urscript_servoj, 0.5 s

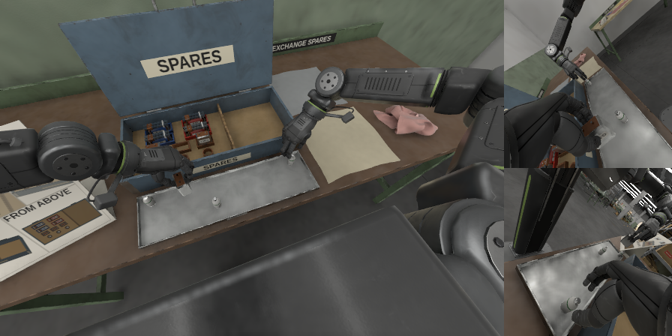R joints 97 69 -116 105 127 -64 -89, 406 -265 74, 0 1 -100, -31 95 1, 40, tips 13 13 105, 20 66 105, 6 65 105, -8 34 56, -18 33 49. L joints 112 51 -122 131 97 -30 -8, 376 64 142, 1 -6 -100, -17 98 -6, 20, tips 13 -23 104, 20 -55 105, 6 -55 105, -8 -35 48, -18 -34 43. Torso joints 684. Base. Head -20 58. Camera 118 -24 540, 50 -18 -85, -34 -94 0
servoj([1.6953, 1.2120, -2.0215, 1.8255, 2.2251, -1.1222, -1.5489]) # right
rq_move(128) # right
set_thumb([0.013, 0.013, 0.105]) # right
set_index([0.020, 0.066, 0.105]) # right
set_middle([0.006, 0.065, 0.105]) # right
set_ring([-0.008, 0.034, 0.056]) # right
set_little([-0.018, 0.033, 0.049]) # right
servoj([1.9580, 0.8834, -2.1240, 2.2830, 1.6960, -0.5220, -0.1450]) # left
rq_move(192) # left
set_thumb([0.013, -0.023, 0.104]) # left
set_index([0.020, -0.055, 0.105]) # left
set_middle([0.006, -0.055, 0.105]) # left
set_ring([-0.008, -0.035, 0.048]) # left
set_little([-0.018, -0.034, 0.043]) # left
set_torso([0.684])
set_base([0.000, 0.000, 0.0000])
set_head([-0.3465, 1.0131])

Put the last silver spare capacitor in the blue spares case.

servoj([1.6717, 1.2058, -2.0253, 1.8190, 2.2196, -1.1016, -1.5621]) # right
set_little([-0.018, 0.033, 0.050]) # right
servoj([1.9904, 0.8518, -2.1440, 2.2370, 1.2508, -0.5425, 0.5572]) # left
rq_move(239) # left
set_thumb([0.015, -0.042, 0.098]) # left
set_index([0.019, -0.045, 0.102]) # left
set_middle([0.005, -0.045, 0.101]) # left
set_ring([-0.008, -0.034, 0.048]) # left
set_torso([0.683])
